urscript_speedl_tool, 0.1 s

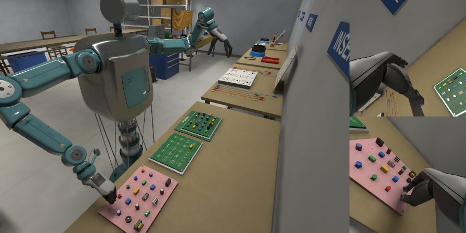R -244 637 402, 2 100 -2, 87 -3 -49, 1, tips 15 35 124, 16 57 126, 7 44 69. L 261 233 1069, 0 100 0, -88 0 48, 96, tips 15 12 123, 21 -106 124, 4 -106 125. Base. Camera 682, 1 53 85, 100 -1 0

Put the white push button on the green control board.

speedl(in_tool([0.212, 0.009, -0.051, 0.00, 0.00, 0.00]), a=5) # right
rq_move(255) # right
set_thumb([0.000, 0.000, 0.000]) # right
set_index([0.000, 0.000, 0.000]) # right
set_middle([0.000, 0.000, -0.009]) # right
speedl(in_tool([0.000, 0.000, 0.000, 0.00, 0.00, 0.00]), a=5) # left
rq_move(0) # left
set_thumb([0.000, 0.000, 0.000]) # left
set_index([0.000, 0.000, 0.000]) # left
set_middle([0.000, 0.000, 0.000]) # left
set_base([0.000, 0.000, 0.00])
